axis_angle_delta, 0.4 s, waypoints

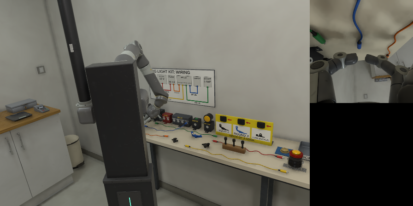R 610 -14 48, 32 52 -79, -77 63 11, 15, tips 0 -20 158, 30 124 157, 0 18 160, -30 123 158. Base. Camera -985 -242 733, 95 9 -31, 6 -99 -10

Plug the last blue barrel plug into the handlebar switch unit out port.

position: 0.7 0.9 -2.8; rotation: -0.02 0.74 -0.67 0.7; gripper: 1.5; thumb: 0.0 0.0 0.0; index: 0.0 0.0 0.0; middle: 0.0 0.0 0.0; ring: 0.0 0.1 -0.1
base: 0.0 0.0 0.0
